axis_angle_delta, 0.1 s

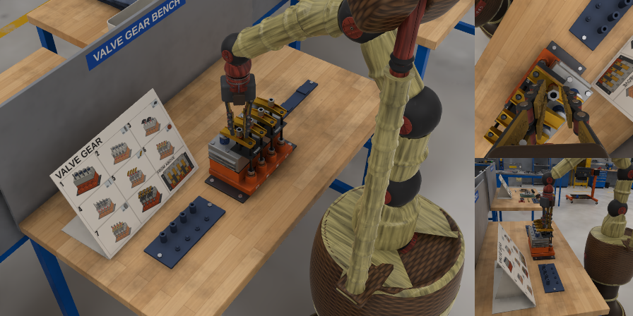R 509 52 230, 0 0 -100, 65 76 0, 24. Base. Camera -424 941 1451, 50 -47 -72, -70 -71 -2

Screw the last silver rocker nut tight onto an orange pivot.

position: 0.0 0.0 0.0; rotation: -0.60 0.68 0.43 0.1; gripper: 0.9
base: 0.0 0.0 0.0
